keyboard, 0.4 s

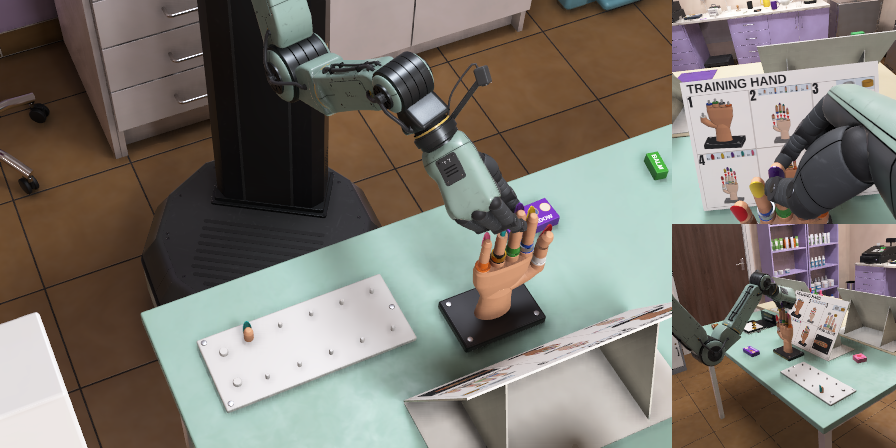R 284 1299 1014, 65 76 4, 8 -1 -100, 3, tips 21 41 148, 21 71 150, 8 54 76, -13 51 68. Base. Camera 1562, 1 79 61, 100 -1 0

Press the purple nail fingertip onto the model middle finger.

> f6 x3 thumb 0 7 -2 index 1 -6 -3
